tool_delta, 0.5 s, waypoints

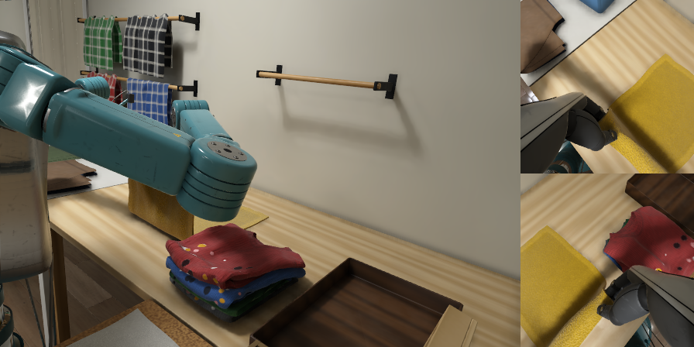R -165 307 824, -52 63 57, 58 75 -30, 0, tips 15 41 123, 21 55 125, 4 54 123. L -350 296 974, 67 63 -39, 42 -75 -50, 0, tips 16 -42 123, 21 -56 125, 4 -55 123. Base. Camera 462, 2 28 96, 100 -8 0

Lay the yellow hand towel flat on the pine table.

R473517514500496504500t501515494i499488495m500499500 L473483514500497497500t502487494i499513495m500501499 B500500500
